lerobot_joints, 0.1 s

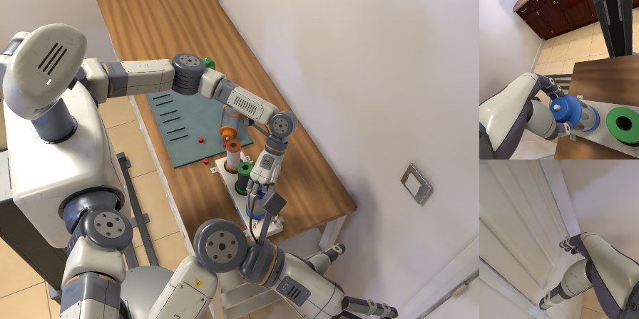R joints 57 109 -21 129 57 -81 131, 436 -503 666, 88 0 -48, 6 -99 12, 96, tips 15 -12 123, 21 106 124, 4 106 125, -13 107 122, -28 104 102. L joints 71 11 -85 65 109 -83 -92, 503 -23 186, 0 1 -100, 78 63 1, 48, tips 15 -15 124, 24 -78 126, 6 -79 125, -10 -40 65, -22 -39 59. Torso joints 899. Base. Camera 183 -637 1269, 23 54 -81, 93 -37 1
{"right_j1.pos": 56.8, "right_j2.pos": 108.8, "right_j3.pos": -20.6, "right_j4.pos": 129.2, "right_j5.pos": 57.2, "right_j6.pos": -80.7, "right_j7.pos": 130.8, "right_grip.pos": 100, "right_thumb_x.pos": 14.9, "right_thumb_y.pos": -12.0, "right_thumb_z.pos": 123.1, "right_index_x.pos": 21.1, "right_index_y.pos": 105.6, "right_index_z.pos": 124.2, "right_middle_x.pos": 3.9, "right_middle_y.pos": 106.3, "right_middle_z.pos": 125.3, "right_ring_x.pos": -12.6, "right_ring_y.pos": 106.7, "right_ring_z.pos": 121.6, "right_little_x.pos": -28.1, "right_little_y.pos": 104.4, "right_little_z.pos": 102.2, "left_j1.pos": 70.7, "left_j2.pos": 11.4, "left_j3.pos": -85.5, "left_j4.pos": 64.5, "left_j5.pos": 109.4, "left_j6.pos": -82.6, "left_j7.pos": -92.3, "left_grip.pos": 50, "left_thumb_x.pos": 14.8, "left_thumb_y.pos": -15.2, "left_thumb_z.pos": 124.5, "left_index_x.pos": 23.9, "left_index_y.pos": -77.9, "left_index_z.pos": 125.6, "left_middle_x.pos": 6.1, "left_middle_y.pos": -78.6, "left_middle_z.pos": 125.4, "left_ring_x.pos": -9.8, "left_ring_y.pos": -40.1, "left_ring_z.pos": 65.4, "left_little_x.pos": -21.6, "left_little_y.pos": -38.8, "left_little_z.pos": 59.4, "t1.pos": 899.3, "forward.pos": 0.0, "left.pos": 0.0, "turn_left.pos": 0.0}

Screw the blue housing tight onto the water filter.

{"right_j1.pos": 56.8, "right_j2.pos": 108.8, "right_j3.pos": -20.6, "right_j4.pos": 129.1, "right_j5.pos": 57.2, "right_j6.pos": -80.7, "right_j7.pos": 130.7, "right_grip.pos": 100, "right_thumb_x.pos": 14.9, "right_thumb_y.pos": -12.0, "right_thumb_z.pos": 123.1, "right_index_x.pos": 21.1, "right_index_y.pos": 105.6, "right_index_z.pos": 124.2, "right_middle_x.pos": 3.9, "right_middle_y.pos": 106.3, "right_middle_z.pos": 125.3, "right_ring_x.pos": -12.6, "right_ring_y.pos": 106.7, "right_ring_z.pos": 121.6, "right_little_x.pos": -28.1, "right_little_y.pos": 104.4, "right_little_z.pos": 102.2, "left_j1.pos": 68.8, "left_j2.pos": 20.8, "left_j3.pos": -85.1, "left_j4.pos": 78.9, "left_j5.pos": 104.0, "left_j6.pos": -63.8, "left_j7.pos": -63.8, "left_grip.pos": 50, "left_thumb_x.pos": 14.8, "left_thumb_y.pos": -15.0, "left_thumb_z.pos": 124.5, "left_index_x.pos": 23.9, "left_index_y.pos": -77.4, "left_index_z.pos": 125.6, "left_middle_x.pos": 6.1, "left_middle_y.pos": -78.7, "left_middle_z.pos": 125.4, "left_ring_x.pos": -9.8, "left_ring_y.pos": -40.1, "left_ring_z.pos": 65.4, "left_little_x.pos": -21.4, "left_little_y.pos": -38.9, "left_little_z.pos": 59.6, "t1.pos": 898.7, "forward.pos": 0.0, "left.pos": 0.0, "turn_left.pos": 0.0}
